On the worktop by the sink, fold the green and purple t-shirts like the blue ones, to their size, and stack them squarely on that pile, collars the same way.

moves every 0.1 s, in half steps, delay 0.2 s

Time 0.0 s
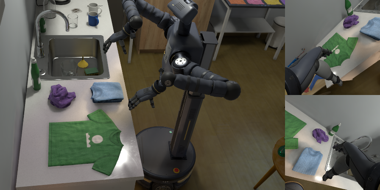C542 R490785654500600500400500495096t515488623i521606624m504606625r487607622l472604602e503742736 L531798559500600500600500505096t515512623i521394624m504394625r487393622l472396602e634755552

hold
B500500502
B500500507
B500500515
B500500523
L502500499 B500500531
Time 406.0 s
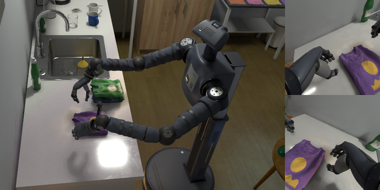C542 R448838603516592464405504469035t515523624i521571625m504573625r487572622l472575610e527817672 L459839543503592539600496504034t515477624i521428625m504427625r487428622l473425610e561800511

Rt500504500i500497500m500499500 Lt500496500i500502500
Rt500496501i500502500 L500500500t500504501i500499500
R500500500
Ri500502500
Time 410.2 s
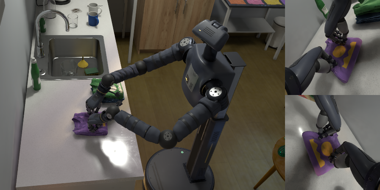C542 R468853590500600500432500427000t515546623i522552626m504550625r487547622l472549609e531823670 L473853564500600500589500454000t514451622i524455624m504450625r487453622l473451609e563806512

R500504500 L502502499
L500504500
L500502500
hold
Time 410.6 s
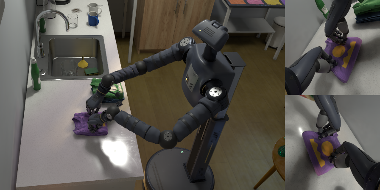C542 R468854590500600500432500427000t515546623i522552626m504550625r487547622l472549609e531823670 L473853564500600500589500454000t514451622i524455624m504450625r487453622l473451609e563806512

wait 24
R500502500
L500502500
R500504500 L500504500
R500504500 L500504500
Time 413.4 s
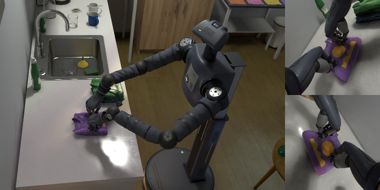C542 R468854590500600500432500427000t515546623i522552626m504550625r487547622l472549609e531823670 L473854564500600500589500454000t514451622i524456624m504450625r487453622l473451609e563806512

hold
R502504499 L500502500
L500504500
R500504500
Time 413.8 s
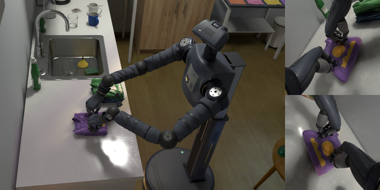C542 R468855590500600500432500427000t515546623i522552626m504550625r487547622l472549609e531823670 L473854563500600500589500454000t514451622i524456624m504450625r487453622l473451609e563807512

L500502500
R500504500 L500504500
R500504500
R500504500
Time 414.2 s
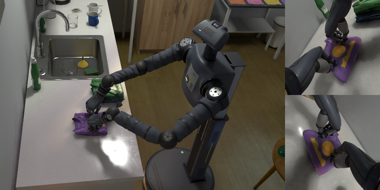C542 R468855590500600500432500427000t515546623i522552626m505550624r487547622l472549609e531824670 L473855563500600500589500454000t514451622i524456624m504450625r487453622l473451609e563807512

R500504500 L500502500
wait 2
R500504500
L500504500
R500506500
hold
L500504500
